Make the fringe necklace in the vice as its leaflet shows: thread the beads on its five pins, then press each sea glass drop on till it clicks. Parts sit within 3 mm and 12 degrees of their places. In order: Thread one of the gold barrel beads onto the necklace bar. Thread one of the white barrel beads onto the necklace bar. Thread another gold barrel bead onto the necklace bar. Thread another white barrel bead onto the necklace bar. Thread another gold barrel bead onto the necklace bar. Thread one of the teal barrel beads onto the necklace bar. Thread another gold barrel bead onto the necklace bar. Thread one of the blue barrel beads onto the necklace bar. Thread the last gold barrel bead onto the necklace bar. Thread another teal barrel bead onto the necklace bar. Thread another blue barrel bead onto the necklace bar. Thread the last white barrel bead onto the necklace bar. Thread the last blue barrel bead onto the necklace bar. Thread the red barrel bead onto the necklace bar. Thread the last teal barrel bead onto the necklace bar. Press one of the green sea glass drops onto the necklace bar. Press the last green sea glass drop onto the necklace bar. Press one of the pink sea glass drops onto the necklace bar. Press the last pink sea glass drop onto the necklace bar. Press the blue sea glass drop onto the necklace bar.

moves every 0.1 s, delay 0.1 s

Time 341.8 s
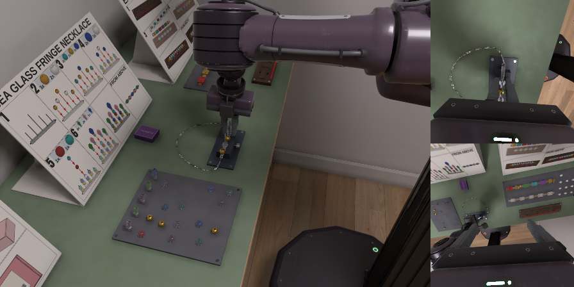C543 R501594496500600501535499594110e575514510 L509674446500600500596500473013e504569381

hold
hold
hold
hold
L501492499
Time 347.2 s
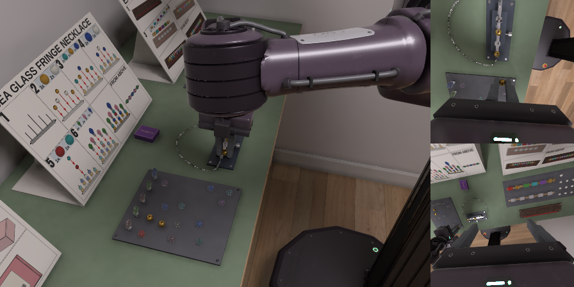C543 R501594495500600501535499594110e575514510 L506660419500600500597500474013e502562352

L508486548e496492547
L508489548e500485550
L507494548e504490551
L507500545e507501548
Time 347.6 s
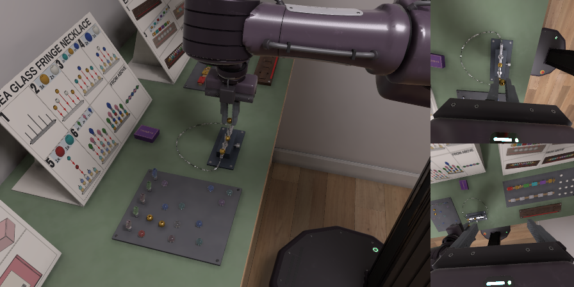C543 R501594496500600501535499594110e575515509 L509655440500600499597500474013e502558373

L506510535
L504518523
L502517511
L501512503
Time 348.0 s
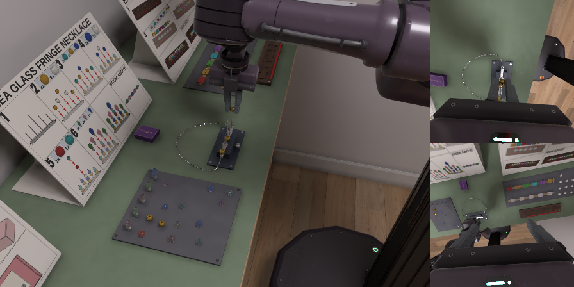C543 R501594496500600500535500594110e575515509 L511661452500600499597500474013e505562385

L501506499
L501502498
hold
hold
L500500499
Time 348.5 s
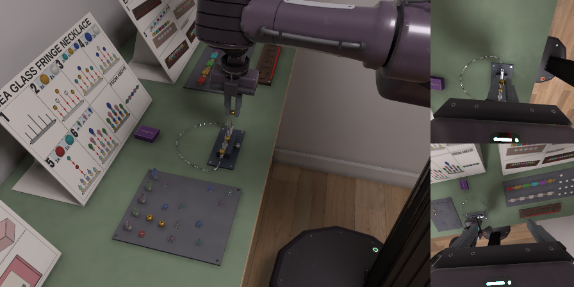C543 R501594496500600501535500594110e575515509 L511663452500600500597500474013e505563386

hold
hold
hold
L501503497
L501506496
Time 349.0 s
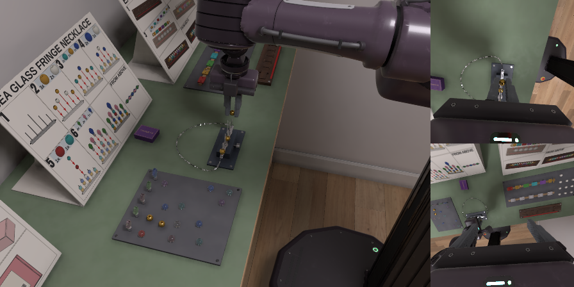C543 R501594496500600500535500594110e575515509 L511664452500600499597500474013e505564386

L500507497
L500507499
L501509499
L501510499
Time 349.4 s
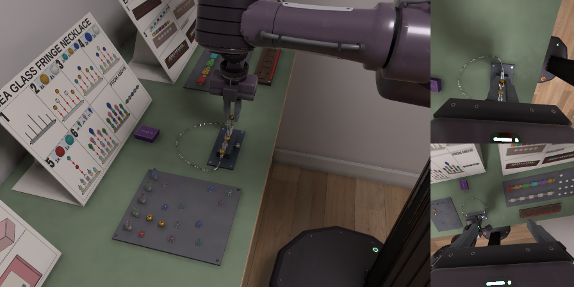C543 R501594496500600500535499594110e575515509 L510668452500600500597500474013e505566386

L501512498
L501513498
L501511498
L501507498500500500510
